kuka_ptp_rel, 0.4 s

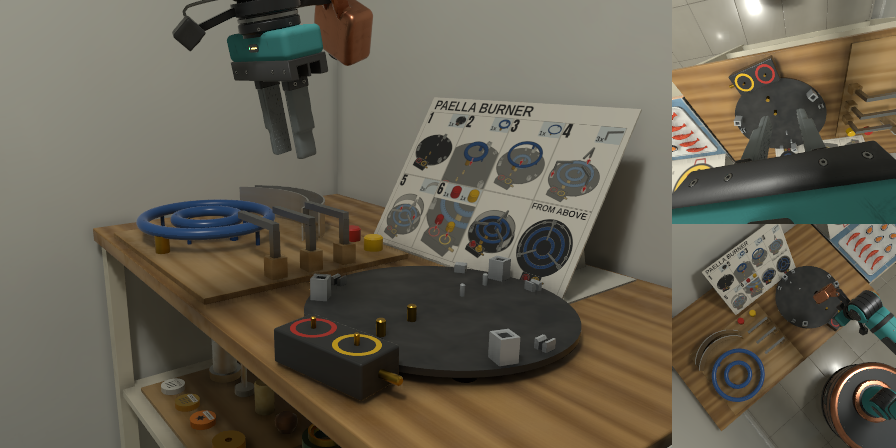R joints -13 -12 105 0 75 -3, 569 114 244, 19 5 -98, -27 96 -1, 36. Camera 349 -535 327, 37 89 -25, 92 -39 0

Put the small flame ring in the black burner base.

PTP_REL {A1 -9.30, A2 0.75, A3 2.57, A4 -0.70, A5 -8.03, A6 3.62}
